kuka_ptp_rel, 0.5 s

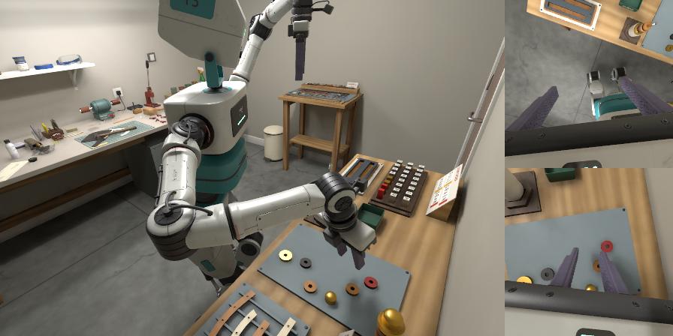R joints 65 70 -62 100 -90 75 -19, 506 -341 78, 26 27 -93, 71 -70 0, 42. L joints 160 29 -116 86 147 -108 52, 337 160 440, 0 0 -100, 0 -100 0, 128. Torso joints 335. Base. Camera 389 -832 604, -22 85 -49, 97 22 -5

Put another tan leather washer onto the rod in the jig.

R: PTP_REL {A1 -3.14, A2 0.31, A3 -0.54, A4 -6.17, A5 0.70, A6 -3.61, A7 -5.60}
L: PTP_REL {A1 -0.02, A2 -0.03, A3 0.00, A4 -0.07, A5 0.00, A6 -0.03, A7 -0.02}
